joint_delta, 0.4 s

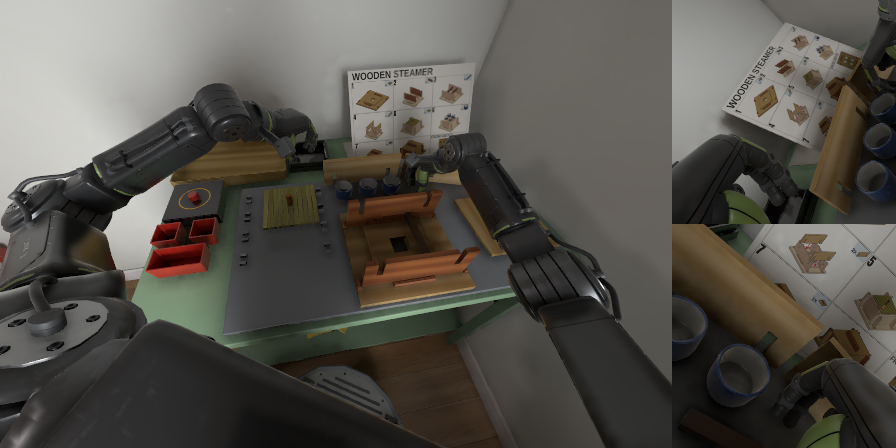R joints 67 2 -48 48 44 -63 2, 676 -7 42, 0 0 -100, 86 51 0, 28, tips 15 25 125, 24 68 125, 7 68 125, -10 40 66, -21 39 60. L joints 57 66 -43 120 54 -65 29, 522 273 194, 33 4 -94, -90 32 -30, 27, tips 15 -25 124, 23 -68 125, 7 -68 125, -10 -40 66, -21 -39 59. Torso joints 377. Base. Head 20 51. Camera 95 29 520, 59 22 -78, 35 -94 0

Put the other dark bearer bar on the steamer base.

R488525501565494470525499t500500499i500499500m500500500r500500500l500500500 L500500500500500500500499t500500500i500500500m500500500r500500500l500500500 B500500500
